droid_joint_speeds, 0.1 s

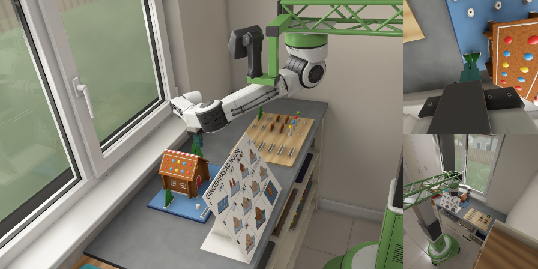R joints -53 78 104 93 -77 -77 137, 790 32 148, 0 0 -100, -1 100 0, 4. Torso joints 600. Base. Camera 37 1234 1052, 45 -73 -52, -88 -46 -11

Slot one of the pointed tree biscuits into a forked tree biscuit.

[0.01, -0.04, 0.02, -0.03, 0.03, 0.02, 0.01, 1.00, 0.000, 0.000, 0.000, 0.00]
